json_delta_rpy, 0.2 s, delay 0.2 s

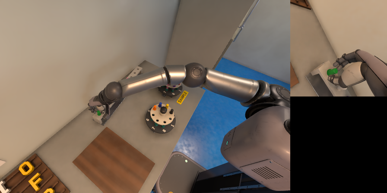R 638 158 74, 0 0 -100, 94 34 0, 21, tips 12 23 105, 20 57 105, 5 56 106, -8 34 55. Base. Camera 304 323 630, 30 -54 -79, -82 -57 8

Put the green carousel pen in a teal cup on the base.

{"arm": {"grip": 0.00, "thumb": {"thumb_x": 0.1, "thumb_y": 3.2, "thumb_z": 0.0}, "index": {"index_x": 0.0, "index_y": -3.3, "index_z": 0.0}, "middle": {"middle_x": 0.0, "middle_y": -3.9, "middle_z": 0.1}}}
